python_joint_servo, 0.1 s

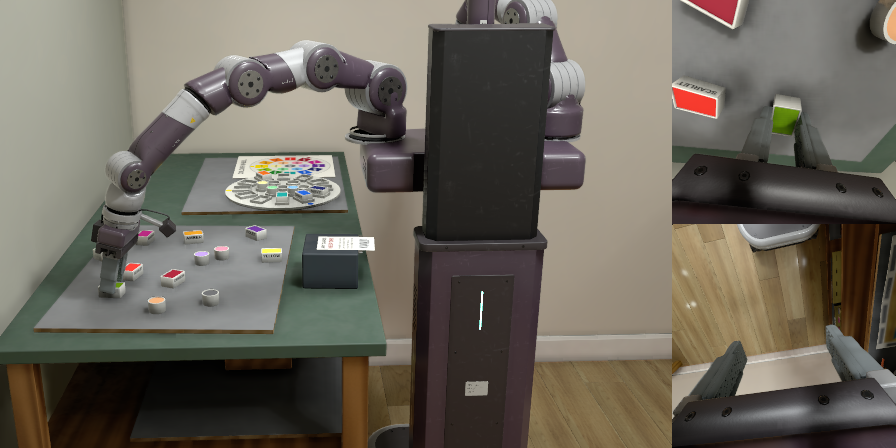R joints -23 36 24 97 0 22 23, 411 -35 78, 0 0 -100, 0 100 0, 94. L joints 119 69 14 46 12 40 -46, -197 714 36, 3 23 -97, -99 14 1, 29. Torso joints 738. Base. Camera -1643 347 637, 95 -4 -32, -4 -100 0
right.servo_j([-0.408, 0.627, 0.426, 1.701, 0.002, 0.388, 0.406])
right.gripper.move(0.094)
left.servo_j([2.079, 1.213, 0.246, 0.803, 0.209, 0.701, -0.799])
left.gripper.move(0.029)
torso.move(0.738)
base.move(0.000, 0.000, 0.000)

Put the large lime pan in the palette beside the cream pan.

left.servo_j([2.079, 1.211, 0.247, 0.804, 0.209, 0.701, -0.799])
left.gripper.move(0.024)
